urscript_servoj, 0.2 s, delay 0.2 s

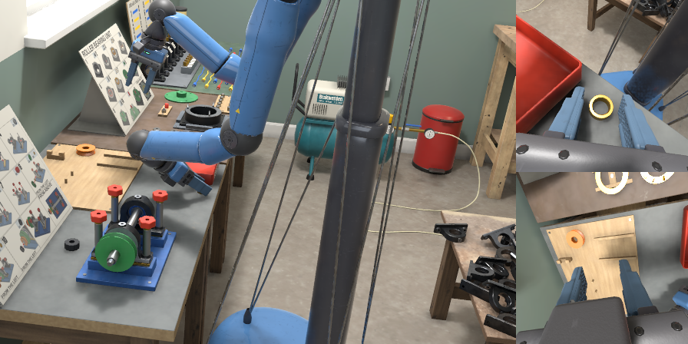R joints -10 14 112 0 -110 92, 535 -134 225, 27 5 -96, -95 -14 -28, 44. L joints -18 3 73 43 -105 58, 285 -6 12, -60 -51 -62, -65 76 0, 45. Torso joints 749. Base. Camera -223 1614 832, 19 -89 -41, -96 -25 9
servoj([-0.1783, 0.2404, 1.9629, -0.0025, -1.9220, 1.5998]) # right
rq_move(136) # right
servoj([-0.3122, 0.0551, 1.2663, 0.7586, -1.8239, 1.0154]) # left
rq_move(134) # left
set_torso([0.749])
set_base([0.000, 0.000, 0.0000])

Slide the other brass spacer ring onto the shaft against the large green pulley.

servoj([-0.3108, 0.0558, 1.2657, 0.7609, -1.8260, 1.0149]) # left
rq_move(254) # left
set_base([0.000, 0.000, -0.0002])
